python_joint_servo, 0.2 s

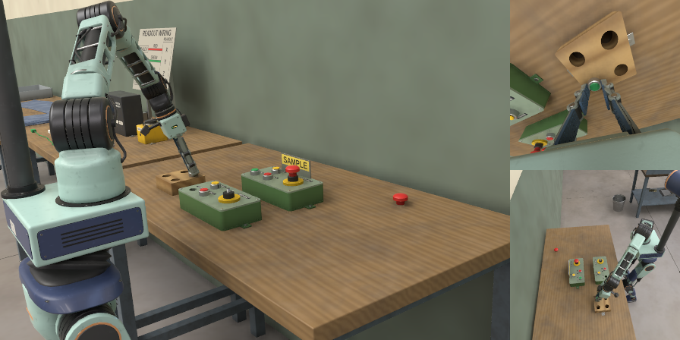R joints -62 53 -14 77 -10 45 74, 473 455 68, 31 -9 -95, 24 97 -1, 28. Torso joints 416. Base. Camera -275 -1117 522, 51 82 -27, 84 -54 -7
arm.servo_j([-1.081, 0.918, -0.241, 1.350, -0.169, 0.778, 1.298])
arm.gripper.move(0.028)
torso.move(0.416)
base.move(0.000, 0.000, 0.000)

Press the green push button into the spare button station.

arm.gripper.move(0.018)
